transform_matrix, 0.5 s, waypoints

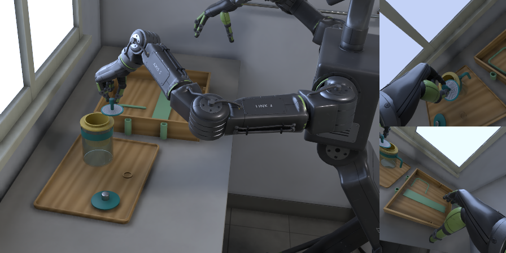R 447 -207 307, 0 0 -100, 100 0 0, 96, tips 15 -12 123, 21 106 124, 4 106 125, -13 107 122, -28 104 102. L 654 171 224, -1 -1 -100, -100 -1 1, 3, tips 15 -34 124, 16 -60 125, 7 -45 62, -10 -42 56, -22 -42 51. Camera 117 1432 991, 20 -83 -53, -96 -27 6
right matrix: 0.001 1.000 -0.002 0.447 1.000 -0.001 0.001 -0.207 0.001 -0.002 -1.000 0.307; gripper: 0.096; thumb: 0.015 -0.012 0.123; index: 0.021 0.106 0.124; middle: 0.004 0.106 0.125; ring: -0.013 0.107 0.122; little: -0.028 0.104 0.102
left matrix: 0.011 -1.000 -0.010 0.654 -1.000 -0.011 -0.007 0.171 0.007 0.010 -1.000 0.224; gripper: 0.003; thumb: 0.015 -0.034 0.124; index: 0.016 -0.060 0.125; middle: 0.007 -0.045 0.062; ring: -0.010 -0.042 0.056; little: -0.022 -0.042 0.051

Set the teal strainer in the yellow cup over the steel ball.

left matrix: 0.011 -1.000 -0.003 0.699 -1.000 -0.011 -0.005 0.184 0.005 0.003 -1.000 0.224; gripper: 0.000; thumb: 0.016 -0.045 0.121; index: 0.018 -0.049 0.122; middle: 0.006 -0.045 0.062; little: -0.021 -0.041 0.052
